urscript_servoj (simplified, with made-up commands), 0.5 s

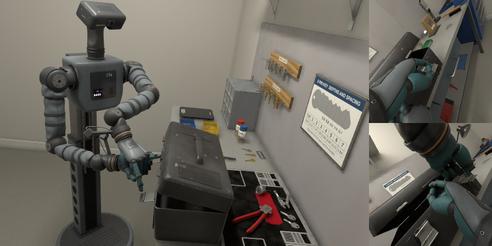R joints 5 7 -13 96 119 -16 -30, 521 -28 129, 43 90 6, 85 -42 31, 0, tips 33 78 94, 35 113 120, 5 40 64, -10 37 58, -22 37 55. L joints 83 -15 -90 55 34 -74 77, 565 -154 105, 22 3 -98, -98 3 -22, 0, tips 33 -78 95, 28 -100 124, 5 -41 64, -10 -38 59, -22 -37 55. Torso joints 779. Camera 1161 -599 633, -62 68 -39, 70 70 10
right: servoj([0.0817, 0.1299, -0.2237, 1.6709, 2.0752, -0.2736, -0.5282])
right: rq_move(255)
right: set_thumb([0.033, 0.078, 0.094])
right: set_index([0.035, 0.113, 0.120])
right: set_middle([0.005, 0.040, 0.064])
right: set_ring([-0.010, 0.037, 0.058])
right: set_little([-0.022, 0.037, 0.055])
left: servoj([1.4445, -0.2671, -1.5675, 0.9638, 0.5987, -1.2929, 1.3412])
left: rq_move(255)
left: set_thumb([0.033, -0.078, 0.095])
left: set_index([0.028, -0.100, 0.124])
left: set_middle([0.005, -0.041, 0.064])
left: set_ring([-0.010, -0.038, 0.059])
left: set_little([-0.022, -0.037, 0.055])
set_torso([0.779])

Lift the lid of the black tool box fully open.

right: servoj([0.3589, 0.3473, -0.4939, 1.6740, 2.0835, -0.1014, -0.2749])
right: set_index([0.029, 0.109, 0.122])
left: servoj([1.6990, -0.1500, -1.5005, 1.1634, 0.7753, -1.5424, 1.4007])
left: set_index([0.029, -0.109, 0.121])
left: set_ring([-0.010, -0.037, 0.059])
set_torso([0.777])
